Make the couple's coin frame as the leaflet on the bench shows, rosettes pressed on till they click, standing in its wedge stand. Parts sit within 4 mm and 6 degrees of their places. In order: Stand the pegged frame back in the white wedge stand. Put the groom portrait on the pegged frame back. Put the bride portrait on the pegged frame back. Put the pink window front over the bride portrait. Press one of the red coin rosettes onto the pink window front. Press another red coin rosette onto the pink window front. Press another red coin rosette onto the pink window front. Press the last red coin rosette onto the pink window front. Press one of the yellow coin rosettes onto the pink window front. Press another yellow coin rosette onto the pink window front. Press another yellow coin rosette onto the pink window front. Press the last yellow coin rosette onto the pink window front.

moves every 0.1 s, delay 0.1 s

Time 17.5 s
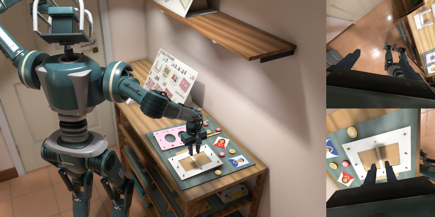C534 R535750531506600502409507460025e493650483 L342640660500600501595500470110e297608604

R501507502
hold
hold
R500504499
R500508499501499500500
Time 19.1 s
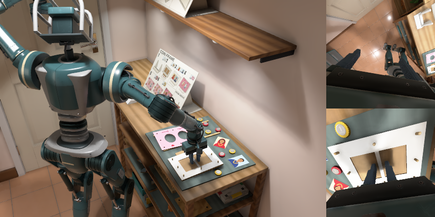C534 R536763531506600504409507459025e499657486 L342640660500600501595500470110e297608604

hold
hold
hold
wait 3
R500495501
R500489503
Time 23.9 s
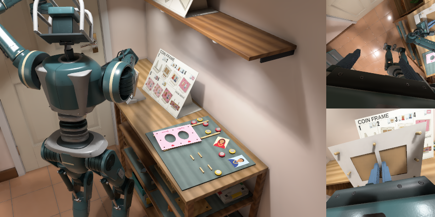C534 R445728680585529543546496412009e454671627 L342640660500600501595500470110e297608604

R501502504499500500500
R502505508499500499500
R503510513499499498500
R503514517499499497500e491518497
R503514519499499498500e493523496
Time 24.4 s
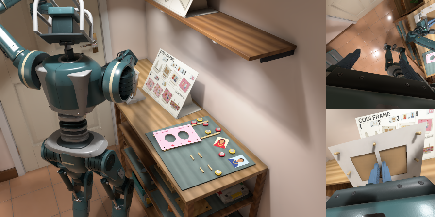C534 R446731683586529543547494412009e452673627 L342640660500600501595500470110e297608604

R503513516499499498500e495523495
R502511510e496518496
R500511505499499500500e496514497
R499510502e498511497
R498509501e498511496
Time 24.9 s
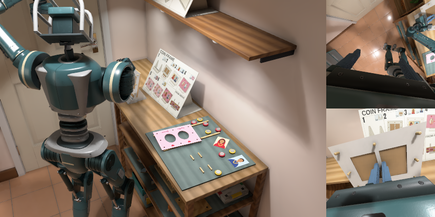C534 R447737690586527544547491412009e449684625 L342640660500600501595500470110e297608604

R498506502500500501500e498509497
R498503503501500501500e497506498
R500503500504501503500e502504499
R502504496506502504500
R503506495504502504500
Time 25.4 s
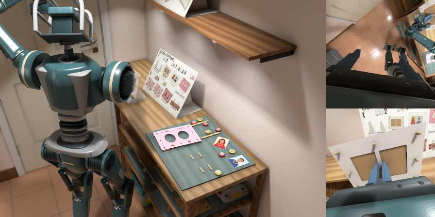C534 R446740691585529544547494412009e448688623 L342640660500600501596500470110e297608604

R501507496502501503500
R500506498501501502500
R500505499
hold
hold
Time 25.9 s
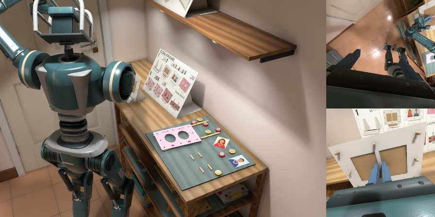C534 R447743689585531543545500411009e450689623 L342640660500600501595500470110e297608604

hold
R499502500500500501513
hold
R500501500
hold
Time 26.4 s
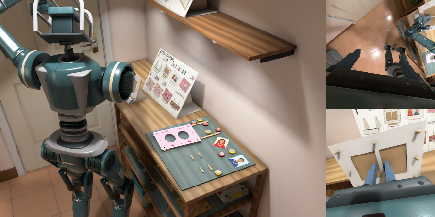C534 R446744689585531543545500411022e450689623 L342640660500600501595500470110e297608604

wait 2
R494498497
R487495492499500500504
R480493480499500502500
R481492468498501504509
R493494457497501506500e526489504
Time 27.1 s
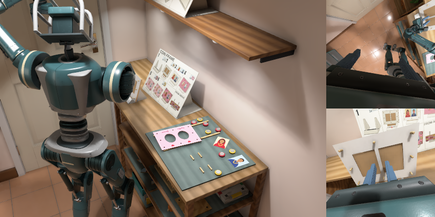C534 R442742685584533543545500411026e449688623 L342640660500600501595500470110e297608604

R507496450496502509504e535478506
R520498447495502511500e543473504
R526499447495503511504e545473500
R532500451494503512500e545473496
R536500454494504512505e551478490
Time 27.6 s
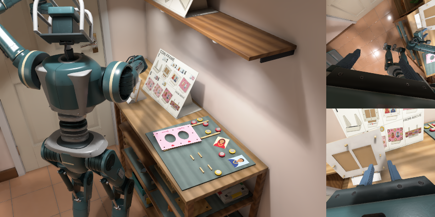C534 R446740660578549539544501410039e468678625 L342640660500600501595500470110e297608604

R540500458494504512500e556483483
R543501462494503513504e560486475
R547501466494503513500e562485467
R550501469495503512504
R551502472495503511500
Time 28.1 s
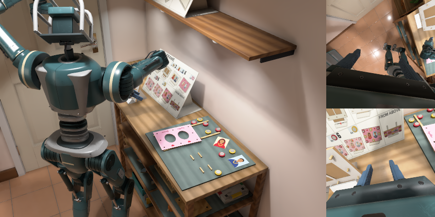C534 R467740640566569529539501408048e497668615 L342640660500600501595500470110e297608604

R550502474495502510505
R550502475496502510500e547487438
R550503475496501510504e542491430
R549503476496501510500e535501423
R550503475496501509504e527506418
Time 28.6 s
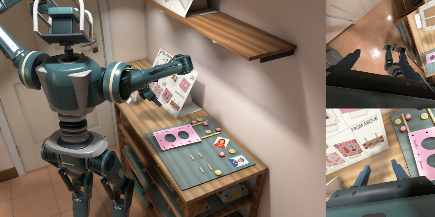C534 R493741626552582521536501407061e525662584 L342640660500600501595500470110e297608604

R551504474496501509500
R551504473496501508505
R549505472497500508500
R548506470497500508504
R546506469497500508500
